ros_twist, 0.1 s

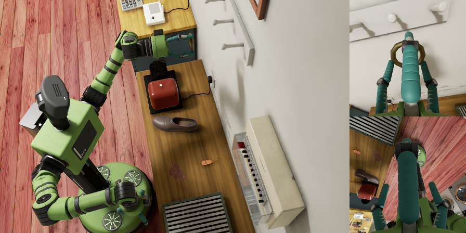R 507 -213 1248, 0 0 -100, 0 -100 0, 102. L 507 388 1564, 87 49 -2, 47 -83 30, 66. Camera 851 -426 2498, -25 45 -86, 92 37 -8

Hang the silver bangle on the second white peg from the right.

right_twist: {linear: {x: 0.000, y: 0.000, z: 0.000}, angular: {x: 0.00, y: 0.00, z: 0.00}}
right_gripper: {position: 0.102}
left_twist: {linear: {x: 0.010, y: 0.035, z: 0.089}, angular: {x: 0.07, y: -0.04, z: 0.00}}
left_gripper: {position: 0.057}
